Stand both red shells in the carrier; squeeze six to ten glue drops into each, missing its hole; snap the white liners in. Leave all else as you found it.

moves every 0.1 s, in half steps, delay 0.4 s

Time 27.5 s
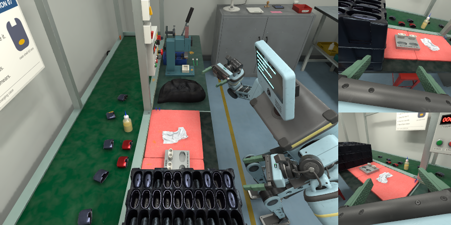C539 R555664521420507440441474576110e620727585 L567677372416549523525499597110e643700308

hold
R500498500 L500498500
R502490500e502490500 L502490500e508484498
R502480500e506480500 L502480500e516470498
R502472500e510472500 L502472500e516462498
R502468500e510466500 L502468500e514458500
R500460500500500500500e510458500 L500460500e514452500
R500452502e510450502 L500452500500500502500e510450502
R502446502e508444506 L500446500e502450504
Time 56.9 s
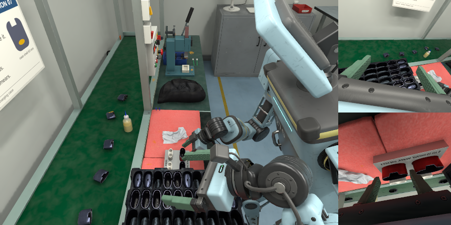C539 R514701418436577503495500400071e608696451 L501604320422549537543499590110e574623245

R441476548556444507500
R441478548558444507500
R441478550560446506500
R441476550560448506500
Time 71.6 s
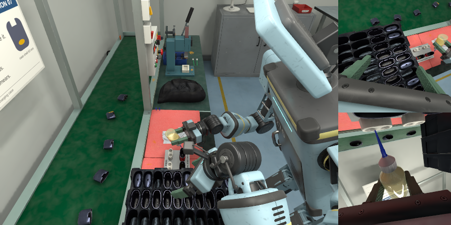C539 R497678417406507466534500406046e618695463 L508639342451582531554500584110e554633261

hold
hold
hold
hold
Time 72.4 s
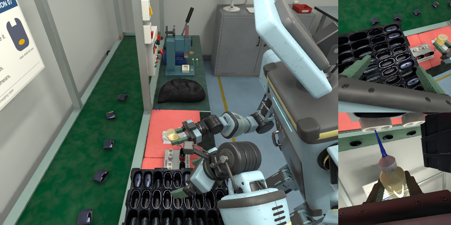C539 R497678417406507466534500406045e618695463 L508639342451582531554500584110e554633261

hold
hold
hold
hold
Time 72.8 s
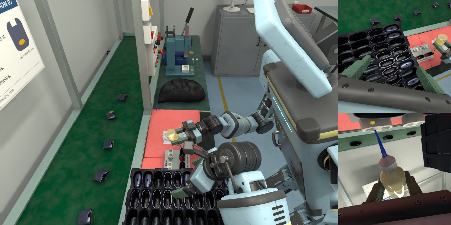C539 R497678417406507466534500406045e618695463 L508639342451582531554500584110e554633261

hold
hold
hold
hold
hold
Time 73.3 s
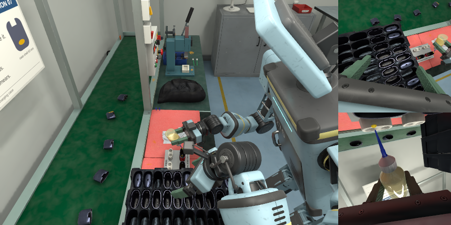C539 R497678417406507466534500406045e618695463 L508639342451582531554500584110e554633261

hold
hold
hold
hold
hold
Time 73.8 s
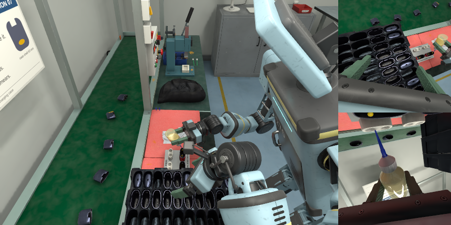C539 R497678417406507466534500406045e618695463 L508639342451582531554500584110e554633261

hold
hold
hold
hold
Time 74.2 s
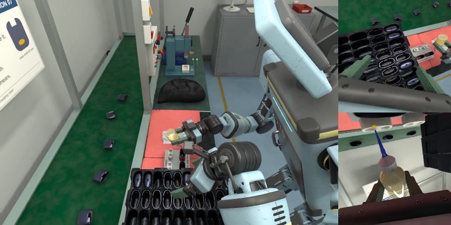C539 R497678417406507466534500406045e618695463 L508639342451582531554500584110e554633261

hold
hold
R500500500500500500509
hold
hold
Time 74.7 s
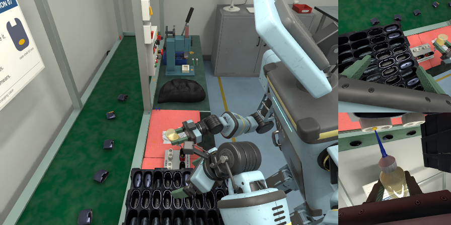C539 R497678417406507466534500406045e618695463 L508639342451582531554500584110e554633261

R500500500500500500509
hold
hold
R500500500500500500509
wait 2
R500488500
R499478502502500501500
R492468508511500503500
R483466515524502506500
R468476528544504510500
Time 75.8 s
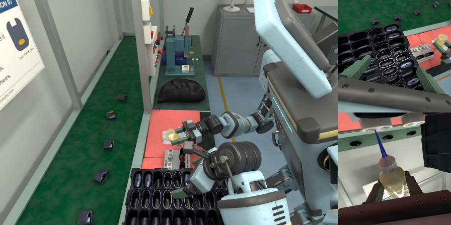C539 R497678417406507466534500406046e618695463 L508639342451582531554500584110e554633261

R457490539561504512500
R451496547570502511500 L500500500
R448500550572502511500
R447500548574502510500
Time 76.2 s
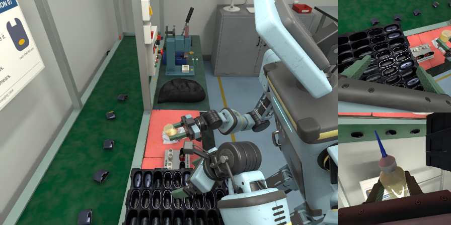C539 R495671420406508468533514407046e614695466 L508639342451582531554500584110e554633261

R449500548575500508500
R451500547574500506500
R450500550574498506500
R449502548573496502500
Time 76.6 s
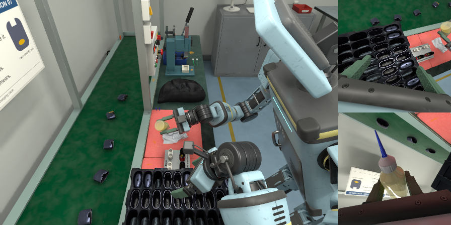C539 R484671430404514476527562427046e601689478 L508639342451582531554500584110e554633261

R451506547573496500500
R451516547573496500500
R450528550574494498500
R450534550574492496500
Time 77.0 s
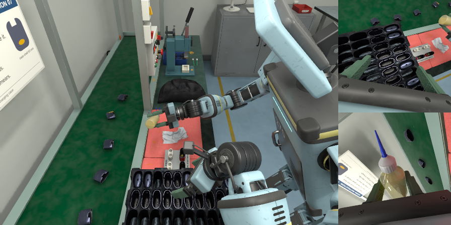C539 R472671440403520485523593473046e589679491 L508639342451582531554500584110e554633261

R451538547573492494500
R451540547573492494500
R451540547573490492500
R451540547571488488500
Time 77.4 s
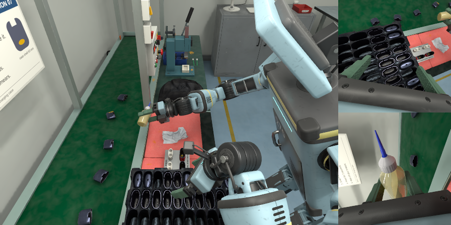C539 R461676451404526495524593529046e579667498 L508639342451582531554500584110e554633261

R451538547571488488500
R450540545571488486500
R454542542567488485500
R460542536553490487500
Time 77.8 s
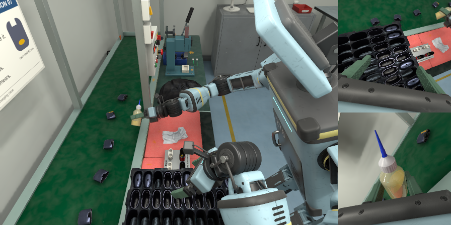C539 R450685461405531504523562575046e570659498 L508639342451582531554500584110e554633261

R468546526537492490500
R477548513519496495500
R485548504
R492540500
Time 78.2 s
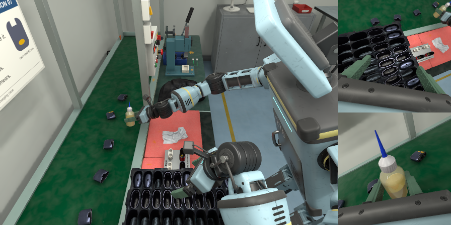C539 R439694471408536513518514597046e560653493 L508639342451582531554500584110e554633261

R498528501500500500500
R500516500
R500508500
R500504500
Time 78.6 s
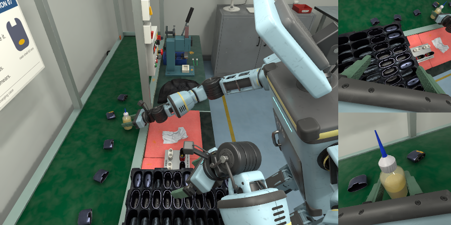C539 R434704474408537515516500599046e555654484 L508639342451582531554500584110e554633261

hold
hold
R500500500500500500522
hold
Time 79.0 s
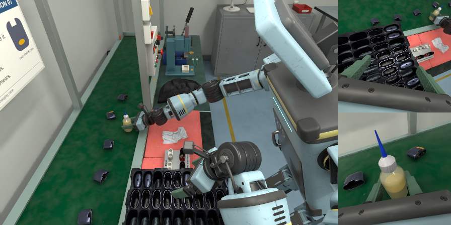C539 R434707474408537515516500599046e554657481 L508639342451582531554500584110e554633261

hold
hold
R504500499
R516494498
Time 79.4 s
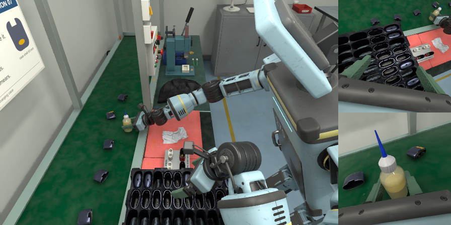C539 R434708474408537515516500599046e554657481 L508639342451582531554500584110e554633261

R530486496
R551476490
R568470483499500498503
R576464468500498492500
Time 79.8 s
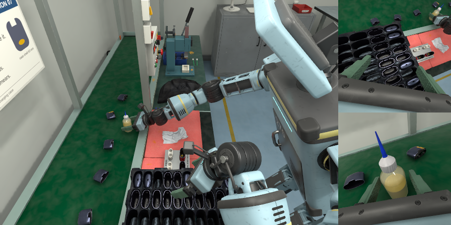C539 R434707474408537515516500599068e554657481 L508639342451582531554500584110e554633261

R578460451498498486500
R577458435499496482500e515464539
R577460426498496478500
R576460424497496476497
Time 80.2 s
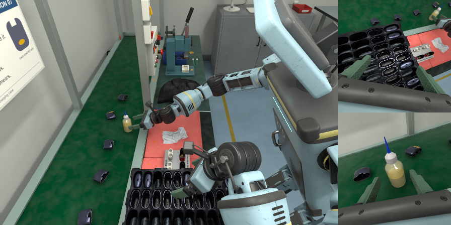C539 R447702471409539515516500599071e562655493 L508639342451582531554500584110e554633261

R578462422497496476496
R576472423497496476500
R578488422497496474503
R580504417497494474500
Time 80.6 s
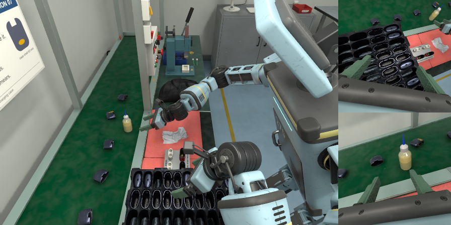C539 R464693457415551512513500599071e566649502 L508639342451582531554500584110e554632261

R584516414497494474500
R583522418497496474500
R580522421497496474500
R563518436498496480500
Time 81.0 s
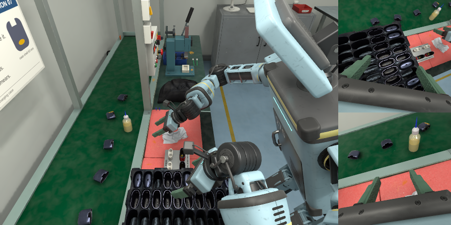C539 R480688442424565509510499599070e564646502 L508639342451582531554500584110e554633261

R542512457499496488500
R523506477498498492500
hold
hold
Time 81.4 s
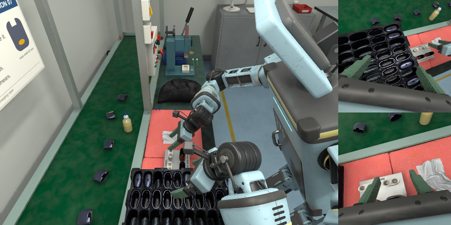C539 R500692423439579504506500600070e560650495 L508639342451582531554500584110e554633261

hold
R494506502500500500495
R488514503
R480524504
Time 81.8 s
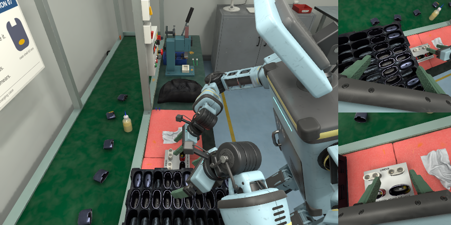C539 R504694419443582503505500600070e558652492 L508639342451582531554500584110e554633261

R476532503501500502500
R478536502
R482532503
R488522501
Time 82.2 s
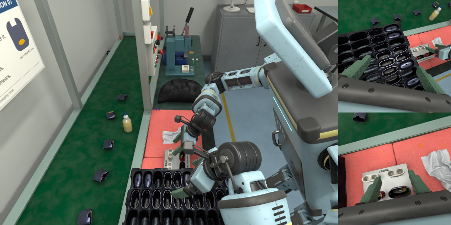C539 R502696419443582502505500600065e558652492 L508639342451582531554500584110e554633261

R494514500
hold
R500502500
hold
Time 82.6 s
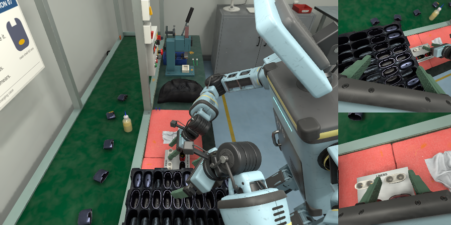C539 R498702419442582503505500600065e559654490 L508639342451582531554500584110e554633261

hold
R500500500500500500488
hold
hold
hold
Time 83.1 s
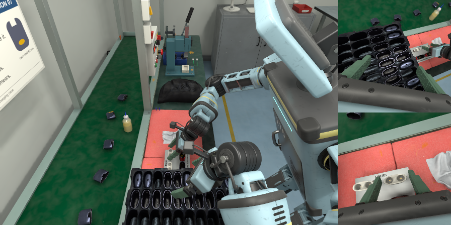C539 R497704419442582503505500600065e559655490 L508639342451582531554500584110e554633261

R500494500e494490502
R500484500500500500497
R500466500
R500448500
